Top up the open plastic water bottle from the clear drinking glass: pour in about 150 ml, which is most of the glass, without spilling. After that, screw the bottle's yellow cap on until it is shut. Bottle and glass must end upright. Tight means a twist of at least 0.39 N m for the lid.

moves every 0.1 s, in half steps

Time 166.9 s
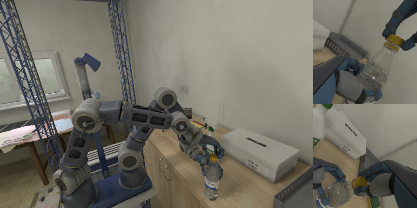C517 R549601382514599497599487506024t510529606i520564608m502566610r490570602e438540374 L550626383481517403402502520048t515489605i517429605m503429605r490430602e507546429

R499500506500538500500
R499500506498540500500
R501498504498540500500
R501498504500538500500
R501500504500538498500
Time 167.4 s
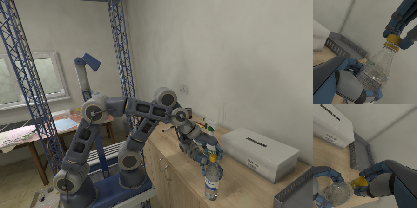C517 R549601383511599492595487470024t510529606i520565608m502566610r490570602e439540389 L550626383481517403402502520048t515490605i517429605m503429605r490430602e507546429

R501500506498540498500
R501500506498540500500
R501500504500538500500
R502500502500538500500
R502498502500536500500
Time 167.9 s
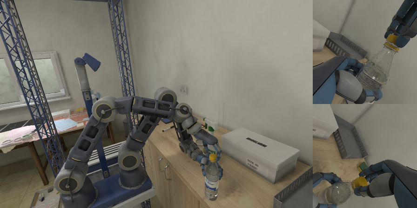C517 R550601383508599488577487438024t510529606i520565608m502566610r490570602e444544398 L550626383481517403402502520048t515489605i517429605m503429605r490430602e507546429

R499500504500528500500
R500500502500518500500
hold
R498500502498502500500
hold
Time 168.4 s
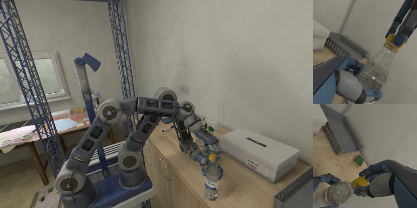C517 R550601384506599487567487427024t510529606i520565608m502566610r490570602e448547401 L550626383481517403402502520048t515490605i517429605m503429605r490430602e507546429

hold
hold
Rt500492500i500508500m500507500r500504500
Rm500506500
Rt501492500i499508499
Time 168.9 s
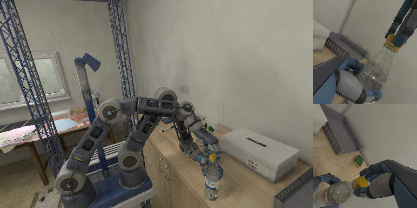C517 R550601384506599487567487427032t510525606i520570608m502570610r489572602e448547401 L550626383481517403402502520048t515490605i517429605m503429605r490430602e507546429

Rt500493500m501503499
Rt500495499i499503499m501503499
Rt499496499i499503499m501503499
Rt499496499i499503499m501503499
Rt499495499i499503499m501503499
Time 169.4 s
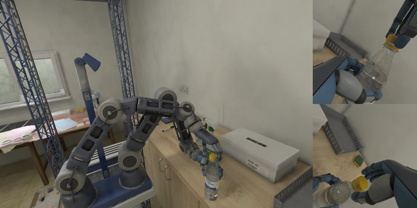C517 R550601384506599487567486427045t510517605i518575607m503575609r489573602e448547402 L550626383481517403402502520048t515490605i517429605m503429605r490430602e507545429

Rt499496499i499503499m500503499
Ri500501499m500503498
hold
Ri500499500
R498498500502500500500t504497500i500496500m500497498r500495500
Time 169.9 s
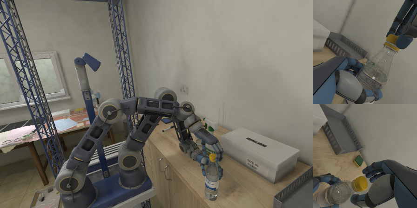C517 R550601384506599487567486427052t509513604i518577606m503578607r489573602e447547402 L550626383481517403402502520048t515490605i517429605m503429605r490430602e507545429

R499498496507496504500m500490499
R502500490513492507500
R502500488517490507500t501499500i500496500m500495500
R502500490517486507500i500496500m500497500
R501498494509464504500i500496500
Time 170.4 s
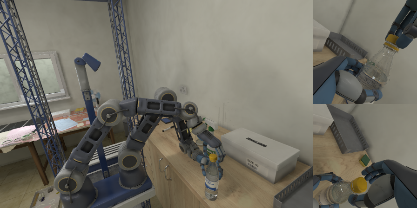C517 R551601381501600499573499432047t513511604i518571606m503569606r489569602e449547395 L550626383481517403402502520048t515490605i517429605m503429605r490430602e507545429

R498500500502440500500t500502500i499500500
R496498501500424500500t500499500i500498500
R498498502500414500500t500499500
R498498502500410500500t500499500
R498498502500410500500
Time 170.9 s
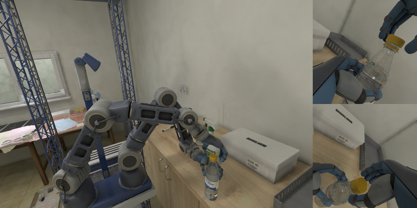C517 R551602381500600500600500497045t513510604i518568606m503568606r489569602e445544377 L550626383481517403402502520048t515490605i517429605m503429605r490430602e507546429

R498496500500408500500
R498498500500402500500
R498498502500402500500
R498498500500410500500
R498498502500418500500
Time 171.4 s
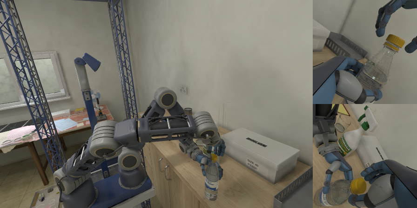C517 R551601381500600500566500575045t513510604i518568606m503568606r489569602e456560358 L550626383481517403402502520048t515490605i517429605m503429605r490430602e507545429

R498500502500436500500
R496500501500458500500
R496498501500468500500
R498498502500470500500
R497500504500482500500
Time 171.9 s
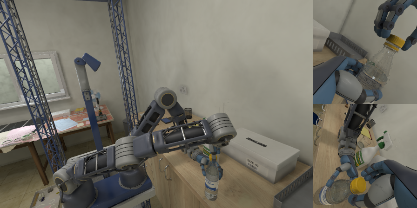C517 R551601381500600500527499596045t513510604i518568606m503568606r489569602e470578365 L550626383481517403402502520048t515490605i517429605m503429605r490430602e507545429

R496500501500494500500
hold
hold
hold
hold
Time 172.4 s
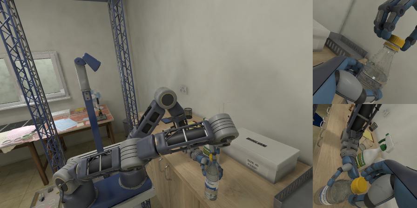C517 R551602381500600501525499597045t513510604i518568606m503568606r489569602e472580367 L550626383481517403402502520048t515490605i517429605m503430605r490430602e507545429

hold
hold
R497496504t500505500i500495500m500494500r500495500
hold
Ri500495500r500495500
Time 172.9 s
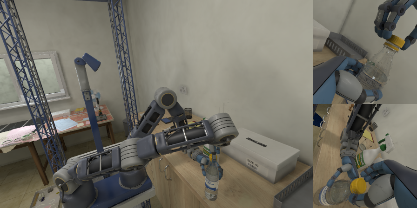C517 R551601381500600501525499597038t513513605i518565606m503564606r489565602e472580367 L550626383481517403402502520048t515490605i517429605m503430605r490430602e507545429

R498498502t500504500i500494500m500494500r500495500
Rt500504500i500494500m500494500r500495500
Rt500504500i500494500m500494500r500495500
Rt500504500i500494500m500494500r500494500
Rt500499500i500498500m500494500r500494500
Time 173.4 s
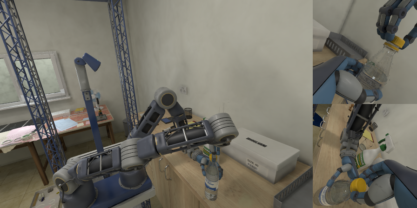C517 R551601382500600501525499597028t513517605i518558606m503557606r490558602e472580367 L550626383481517403402502520048t515490605i517429605m503430605r490430602e507545429

Rt500508499i500495499m500497499r500493500
Rt502524493i499487496m500494497
Rt504538484i499480492m501491495
Rt505539482i499478491m501489495
Rt505539482i499475490m501486495r500497500
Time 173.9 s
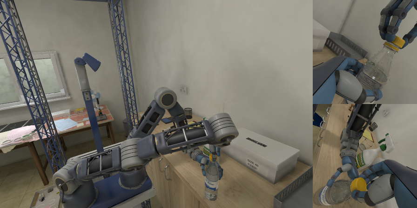C517 R551601381500600501525499597023t512521604i518557606m503556606r490551602e472581367 L550626383481517403402502520048t515490605i517429605m503430605r490430602e507545429

Rm501485494
Rt505537482
Lt501459486i500526495
R500496502498502500500
R500496502498512500500
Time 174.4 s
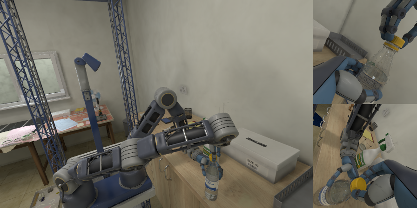C517 R551601381500600500525500597023t513521604i516557606m504556606r490549602e472581368 L550626383481517403402502520048t515489605i517429605m503429605r490430602e507546429

R498496502500520500500
R496498499500524500500
R498496502500540500500
R498496502500558500500e436430465
R496498501500568498500
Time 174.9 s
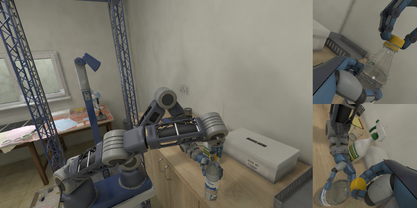C517 R551601381500600500556500583023t513521604i516557606m504556606r490549602e459565358 L550626383481517403402502520047t515489605i517429605m503430605r490430602e507546429

R497498504500570498500
R500498502500572500500
R500498502500572500500
R498498502500572500500
R498498502500572500500
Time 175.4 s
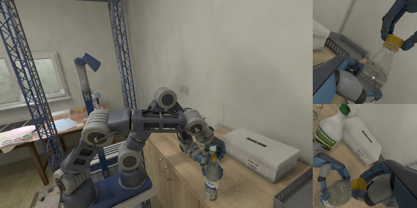C517 R551601382500600500596500529023t513521604i516557606m504556606r490549602e447548367 L550626383481517403402502520047t515489605i517429605m504430605r490430602e507546429

R500498502500574500500
R500498502500574498500
R498498502500572498500
R498496502500572500500
R500496502500574500500
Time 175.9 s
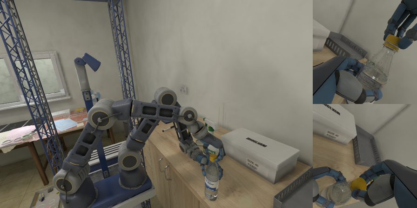C517 R551602381500600501592500462023t513521604i516557606m504556606r490549602e446544386 L550626383481517403402502520047t515489605i517429605m504430605r490430602e507546429

R500498502500574500500
R498498502498572500500
R498496502498572500500
R498496502500564500500
R498498502500550500500
